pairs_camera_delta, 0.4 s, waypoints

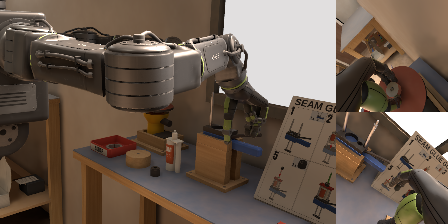R 167 53 901, -3 97 24, 73 -14 66, 70, tips 15 4 125, 24 89 125, 6 90 126, -10 40 66, -22 39 60. L -40 -41 1413, -4 97 24, 56 22 -80, 26, tips 15 -26 125, 24 -67 126, 6 -67 126, -10 -40 66, -21 -39 60. Base. Camera 465, 4 -97 -24

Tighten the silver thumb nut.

R: position x=+0 y=+0 z=+0 grip=+1 thumb thumb_x=+0 thumb_y=+0 thumb_z=+0 index index_x=+0 index_y=+1 index_z=+0 middle middle_x=+0 middle_y=+1 middle_z=+0 ring ring_x=+0 ring_y=+0 ring_z=-1 little little_x=+0 little_y=+0 little_z=+0 | L: position x=+0 y=-1 z=+0 rotation rx=-0.6 ry=+16.5 rz=+4.2 grip=-17 thumb thumb_x=+2 thumb_y=-16 thumb_z=-4 index index_x=-1 index_y=+6 index_z=-2 middle middle_x=+0 middle_y=+8 middle_z=-3 ring ring_x=+0 ring_y=+0 ring_z=-5 little little_x=+2 little_y=+0 little_z=-5 | base forward=+0 left=+0 turn_left=+0.0
